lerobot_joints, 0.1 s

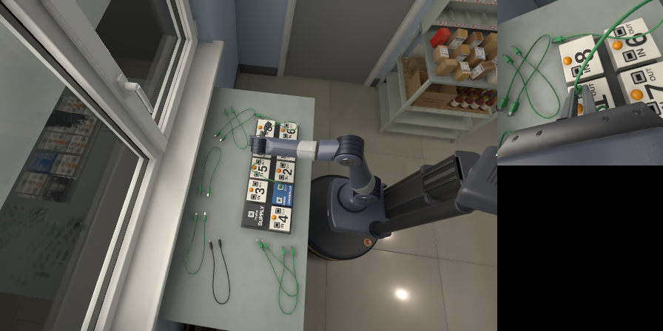R joints 6 37 65 -36 77 93, 573 -183 854, -1 -57 -82, -100 1 0, 12. Torso joints 277. Base. Camera 557 402 1935, 5 -38 -93, -99 -13 -1
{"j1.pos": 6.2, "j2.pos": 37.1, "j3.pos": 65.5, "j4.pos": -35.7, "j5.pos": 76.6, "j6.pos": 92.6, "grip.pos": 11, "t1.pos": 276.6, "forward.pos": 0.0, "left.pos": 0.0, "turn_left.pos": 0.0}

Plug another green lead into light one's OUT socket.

{"j1.pos": 6.3, "j2.pos": 37.4, "j3.pos": 66.2, "j4.pos": -35.8, "j5.pos": 75.8, "j6.pos": 93.2, "grip.pos": 0, "t1.pos": 276.6, "forward.pos": 0.0, "left.pos": 0.2, "turn_left.pos": 0.0}
